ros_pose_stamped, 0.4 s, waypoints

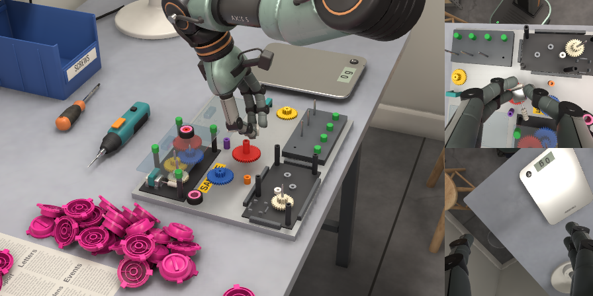R 622 -17 216, 0 0 -100, 0 100 0, 126, tips 0 -75 146, 12 74 147, -12 74 147. L 364 377 88, -20 -30 -93, -57 81 -14, 11, tips 0 15 145, 12 -10 145, -12 -16 147. Base. Camera -415 923 735, 69 -43 -59, -55 -83 -4
right_pose: {position: {x: 0.6222, y: -0.0175, z: 0.2160}, orientation: {x: 0.000, y: -1.000, z: 0.001, w: 0.002}}
right_gripper: {position: 0.1261}
right_thumb: {thumb_x: 0.0000, thumb_y: -0.0749, thumb_z: 0.1456}
right_index: {index_x: 0.0115, index_y: 0.0736, index_z: 0.1467}
right_middle: {middle_x: -0.0115, middle_y: 0.0736, middle_z: 0.1467}
left_pose: {position: {x: 0.3642, y: 0.3765, z: 0.0882}, orientation: {x: 0.287, y: -0.940, z: 0.118, w: 0.143}}
left_gripper: {position: 0.0107}
left_thumb: {thumb_x: 0.0000, thumb_y: 0.0152, thumb_z: 0.1448}
left_index: {index_x: 0.0115, index_y: -0.0095, index_z: 0.1455}
left_middle: {middle_x: -0.0115, middle_y: -0.0157, middle_z: 0.1470}
base: {forward: 0.0000, left: 0.0000, turn_left: 0.000}

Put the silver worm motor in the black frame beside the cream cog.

right_pose: {position: {x: 0.6222, y: -0.0175, z: 0.2161}, orientation: {x: 0.000, y: -1.000, z: 0.001, w: 0.001}}
left_pose: {position: {x: 0.3408, y: 0.3918, z: 0.0935}, orientation: {x: 0.558, y: -0.809, z: 0.156, w: 0.101}}
left_gripper: {position: 0.0000}
left_thumb: {thumb_x: 0.0000, thumb_y: 0.0109, thumb_z: 0.1436}
left_index: {index_x: 0.0115, index_y: -0.0085, index_z: 0.1445}
left_middle: {middle_x: -0.0115, middle_y: -0.0085, middle_z: 0.1448}
base: {forward: 0.0001, left: 0.0000, turn_left: 0.000}
